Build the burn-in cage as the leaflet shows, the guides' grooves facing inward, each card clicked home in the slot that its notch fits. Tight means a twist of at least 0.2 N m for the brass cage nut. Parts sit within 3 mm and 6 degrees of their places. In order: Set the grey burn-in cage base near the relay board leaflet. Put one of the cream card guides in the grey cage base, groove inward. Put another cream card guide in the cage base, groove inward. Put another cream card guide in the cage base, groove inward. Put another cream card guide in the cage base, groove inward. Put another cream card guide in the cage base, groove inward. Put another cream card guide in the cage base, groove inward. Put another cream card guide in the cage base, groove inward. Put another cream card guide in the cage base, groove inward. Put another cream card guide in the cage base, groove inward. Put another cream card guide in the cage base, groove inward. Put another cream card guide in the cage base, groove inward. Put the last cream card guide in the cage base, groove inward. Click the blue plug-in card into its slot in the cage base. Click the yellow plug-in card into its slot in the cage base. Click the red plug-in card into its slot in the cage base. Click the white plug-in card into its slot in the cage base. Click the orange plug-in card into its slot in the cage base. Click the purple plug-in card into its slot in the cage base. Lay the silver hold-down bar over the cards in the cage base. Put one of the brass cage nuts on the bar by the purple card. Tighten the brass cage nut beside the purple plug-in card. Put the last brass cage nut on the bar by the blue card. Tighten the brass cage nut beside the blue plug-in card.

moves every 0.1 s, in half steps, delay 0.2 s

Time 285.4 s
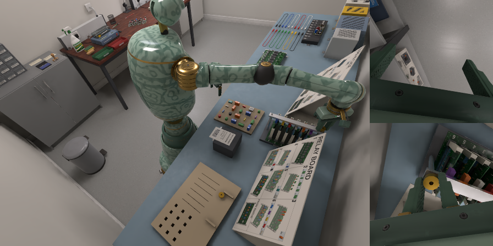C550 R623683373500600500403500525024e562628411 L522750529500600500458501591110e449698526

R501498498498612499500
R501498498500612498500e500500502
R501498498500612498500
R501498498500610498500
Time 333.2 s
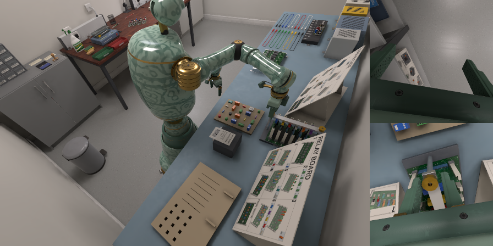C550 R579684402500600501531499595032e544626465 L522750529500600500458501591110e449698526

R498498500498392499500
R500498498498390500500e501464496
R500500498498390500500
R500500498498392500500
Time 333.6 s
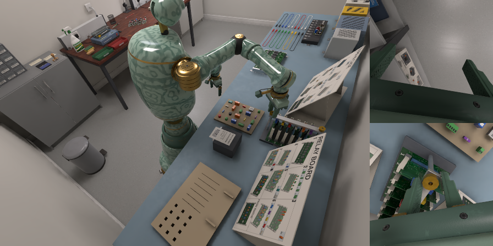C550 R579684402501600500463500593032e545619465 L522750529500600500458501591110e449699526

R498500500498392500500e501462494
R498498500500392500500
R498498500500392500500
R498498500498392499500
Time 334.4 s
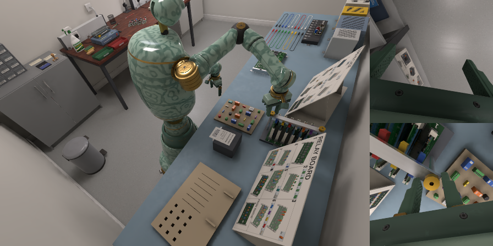C550 R579684402501600500414500450032e545603461 L522750529500600499458501591110e449698526

R498498499498392500500e500458475
R500498500498392500500
R500498500500392500500
R498500500500392500500
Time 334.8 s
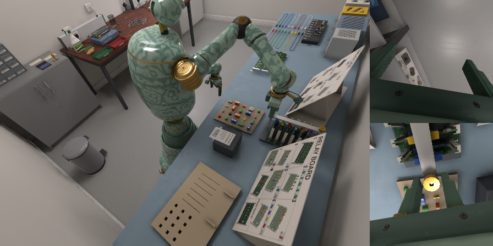C550 R579684402500600500476500403032e545594456 L522750529500600500458501591110e449698526

R498498499500392498500
R498498499500392500500
R500498500500392500500
R500500500500390500500e497458453
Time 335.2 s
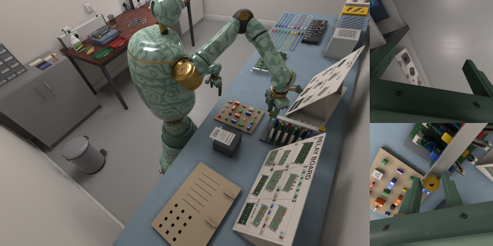C550 R579684402501600500545500411032e544586450 L522750529500600500458501591110e449698526

R500500500500390500500
R498498500500392500500
R498498499500400500500
R498498499500438500500
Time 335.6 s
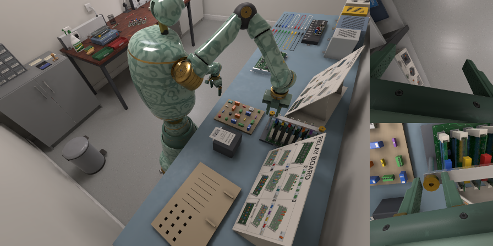C550 R579684402501600501596500471032e544578440 L522750529500600500458501591110e449698526

R500500500500478500500
hold
R498498500500500500500
hold
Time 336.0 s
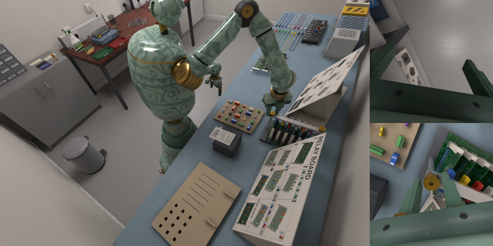C550 R579684402501600501600499509032e543575436 L522750529500600500458501591110e449698526

R500498498500508500468
R500500500500546500500
R500500500500588500500
R500500500500608500500
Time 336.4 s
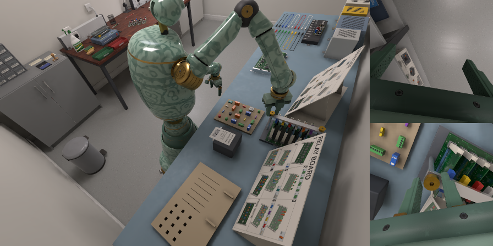C550 R579684402501600501600499503023e543576437 L522750529500600500458501591110e449698526

R500500500500612500500
R500500500500612500500
R500500500500610500500
R500500500500610500500
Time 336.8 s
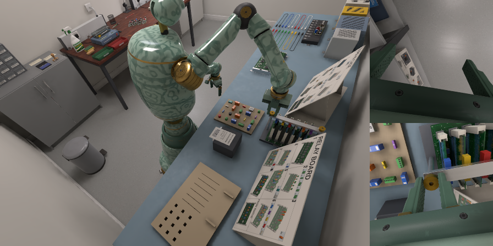C550 R579684402501600501565500424023e544584448 L522750529500600500458501591110e449698526

R500500500500612500500
R500500500500612500500
R500500500500610500500
R500500500500610500500e500538525
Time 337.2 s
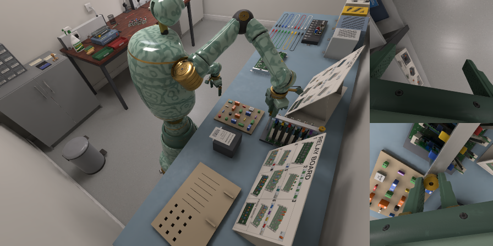C550 R579684402501600500499500400023e545594456 L522750529500600500458501591110e449698526

R500500500500612500500
R500500500500612500500
R500500500500612500500
R500500500502612500500e501536512
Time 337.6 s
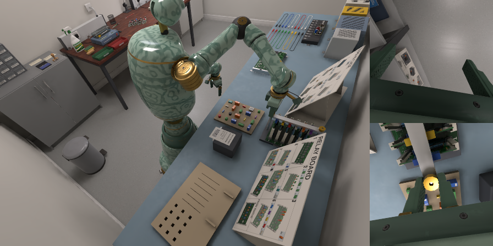C550 R579684402501600500420500441022e545602461 L522750529500600500458501591110e449698526

R500500500502610500500
R500500502500610500500
R500500502500612500500e498536511
R500500502502612500500
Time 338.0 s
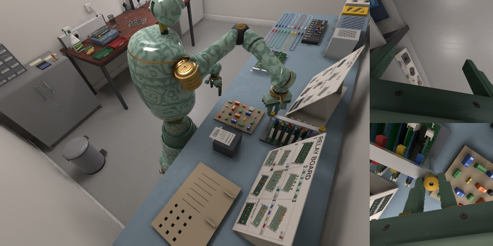C550 R579684402500600500402500519022e545611464 L522750529500600500458501591110e449698526

R500500502502612500500
R500500502502610500500
R500500502502606500500e500530502
R500500502502580500500
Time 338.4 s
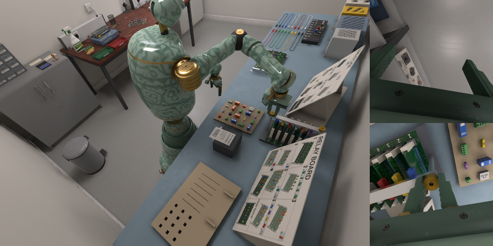C550 R579684402500600500439500579022e544619465 L522750529500600500458501591110e449699526

R500500502502554500500
R500500502502540500500
R502500501502536500500
R502500501502536500500
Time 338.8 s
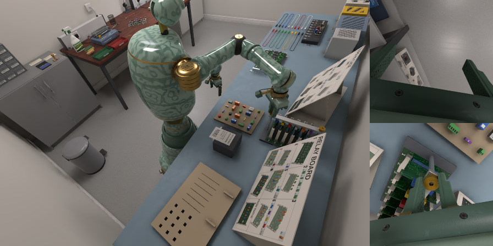C550 R579684402500600499488500599022e544623466 L522750529500600500458501591110e449699526

R502500501502542500500
R502500501502566500500e500516498
R502500501501594498500
R502500501503608497500
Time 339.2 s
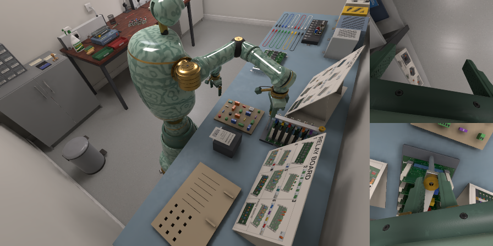C550 R579684402500600500519500598022e544626466 L522750529500600500458501591110e449699526

R502500501503610497500e499532496
R502500501501612498500
R502500501501604498500
R502500501501566498500
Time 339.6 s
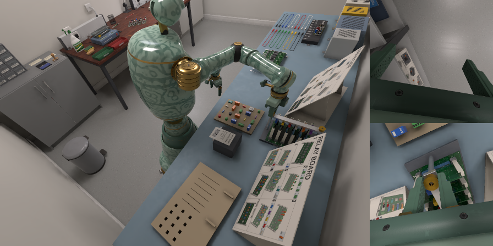C550 R579684401500600500588500547022e543634465 L522750529500600500458501591110e449698526

R502500501501526498500
hold
hold
R500500500500500500500
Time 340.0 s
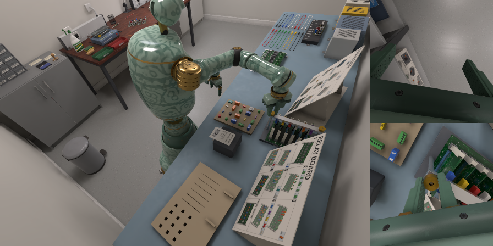C550 R579684401500600500598500518022e543637464 L522750529501600500458501591110e449698526

hold
hold
hold
R500500500500500500500
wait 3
R500500500501490498510
R500500502501454498500
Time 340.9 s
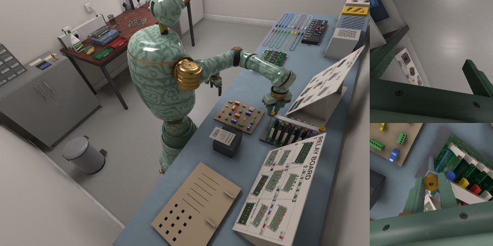C550 R579684401500600500598500518022e543637464 L522750529500600500458501591110e449698526

R500500502500416498500
R500498500500398500500
R500500498500396500500e505460503
R500500498498396500500
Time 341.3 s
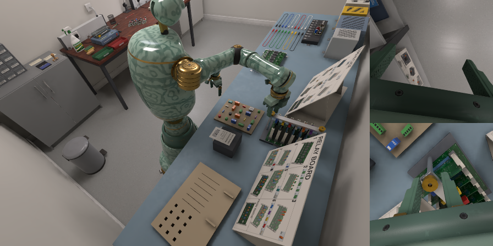C550 R579684402500600501571499571032e544633465 L522750529500600500458501591110e449698526

R498498499498396499500
R498498499498396500500
R498498499498396500500e502462500
R500498500498396500500
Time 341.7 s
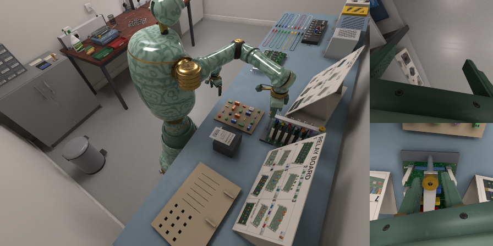C550 R579684402500600500511500599032e544626465 L522750529500600500458501591110e449698526

R500498500500396500500
R498500499500396500500
R498500499498396499500e501464496
R498498500498396499500
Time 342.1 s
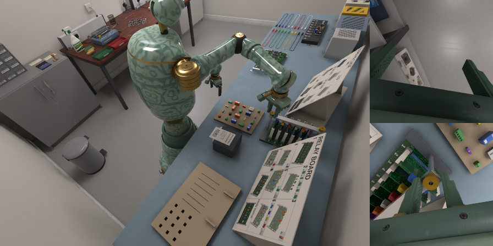C550 R579684402500600501439500579032e545618465 L522750529500600500458501591110e449698526

R500498500498396500500
R500498500498396500500
R500500500500396500500e502464489
R498498499500396500500
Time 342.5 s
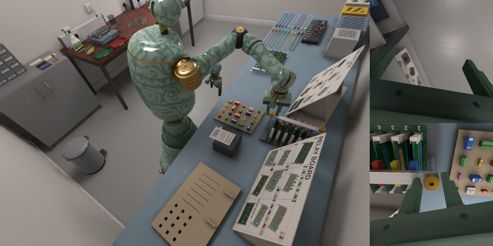C550 R579684402500600500401500514032e545611464 L522750529500600500458501591110e449698526

R498498499498398500500
R498500500498396499500e499466488
R500498500500402498500
R500498500500440500500
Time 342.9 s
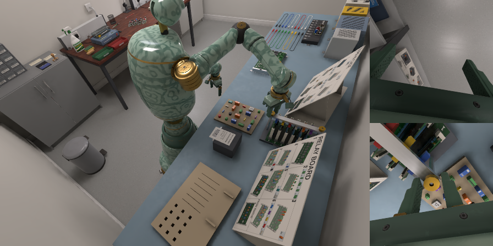C550 R579684402501600500419500441032e545604461 L522750529500600500458501591110e449699526

R500498498500478500500
hold
hold
R498500500500532500468
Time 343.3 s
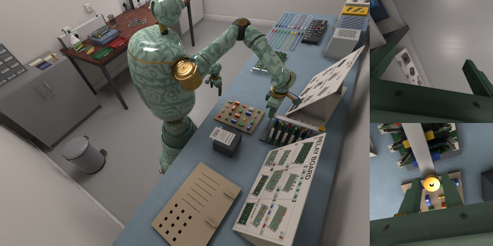C550 R579684402501600500439501421032e545601459 L522750529500600500458501591110e449699526

R498500500500564500500
R500500500500576500500e500526510
R500500500500578500500
R500500500500578500500
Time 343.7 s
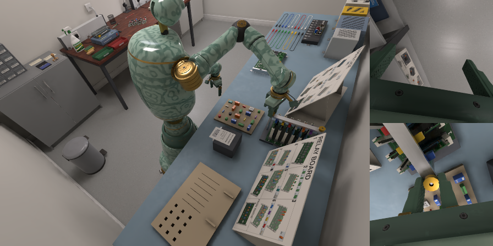C550 R579684402501600500411500455023e545604461 L522750529500600500458501591110e449699526

R500498502502576500500
R500498502502568500500
R500498502502560500500e500514502
R500498502500556500500
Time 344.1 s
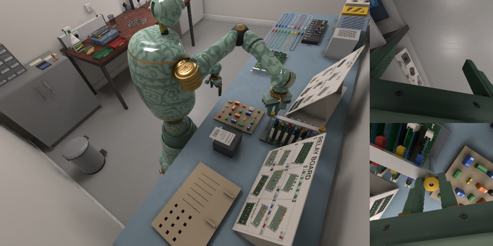C550 R579684402500600500400500501023e545610463 L522750529500600500458501591110e449699526

R500498502500556500500
R500498502502556500500
R500498502502556500500
R500498502502556500500
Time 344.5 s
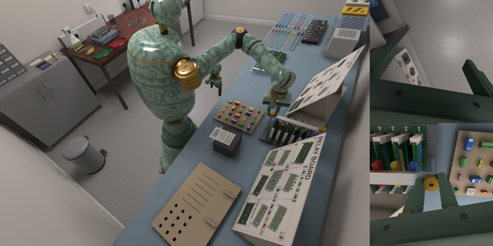C550 R579684401500600500411500546023e545614464 L522750529500600500458501591110e449698526

R500498502502554500500e500514502
R500498500500498500500
hold
hold
